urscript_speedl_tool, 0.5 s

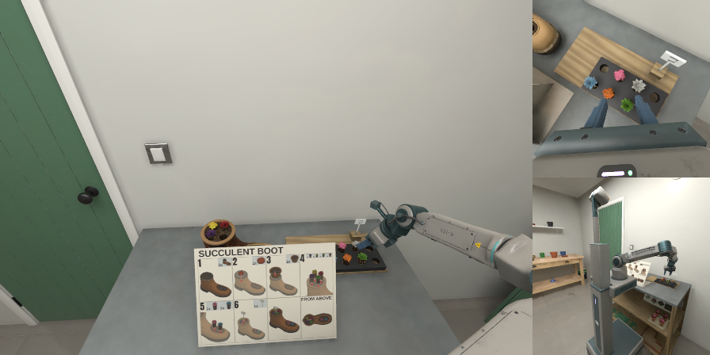R 362 680 602, -30 88 36, 78 1 63, 49. Base. Camera 823, 0 55 84, 100 0 0

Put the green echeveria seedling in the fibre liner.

speedl(in_tool([-0.053, 0.019, 0.063, -0.01, -0.01, 0.01]), a=5)
rq_move(140)
set_base([0.000, 0.000, 0.000])
